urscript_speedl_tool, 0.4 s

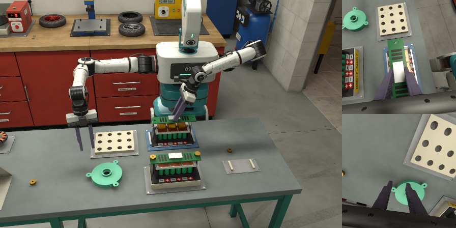R -348 978 1090, 9 97 -22, 94 -1 34, 40. L 58 939 1294, -38 92 -6, -15 0 99, 31. Base. Camera 1094, 2 58 81, 100 -4 0

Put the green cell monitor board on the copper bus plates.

speedl(in_tool([-0.039, -0.239, 0.030, 0.25, -0.36, 0.74]), a=5) # right
rq_move(175) # right
speedl(in_tool([-0.003, 0.011, 0.040, 0.00, 0.00, 0.00]), a=5) # left
rq_move(209) # left
set_base([0.000, 0.000, 0.000])
